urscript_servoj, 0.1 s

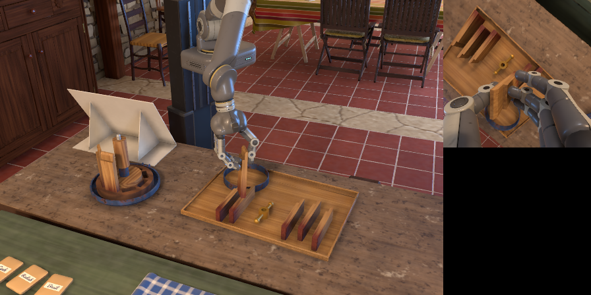R joints 20 47 -30 97 38 47 32, 552 -393 214, 24 -1 -97, -54 -83 -13, 14, tips 0 -45 176, 30 4 174, 0 -8 167, -30 4 174. Torso joints 933. Base. Camera 1409 -1296 957, -62 61 -49, 71 71 -2
servoj([0.3577, 0.8211, -0.5229, 1.6853, 0.6667, 0.8181, 0.5594])
rq_move(232)
set_thumb([0.000, -0.045, 0.176])
set_index([0.030, 0.004, 0.174])
set_middle([0.000, -0.008, 0.167])
set_ring([-0.030, 0.004, 0.174])
set_torso([0.933])
set_base([0.000, 0.000, 0.0000])

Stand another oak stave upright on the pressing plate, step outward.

servoj([0.5286, 0.8347, -0.4515, 1.6121, 0.5222, 0.9431, 0.2397])
rq_move(255)
set_thumb([0.000, -0.043, 0.176])
set_index([0.030, 0.005, 0.175])
set_middle([0.000, -0.012, 0.164])
set_ring([-0.030, 0.003, 0.174])
set_base([0.000, 0.000, -0.0002])
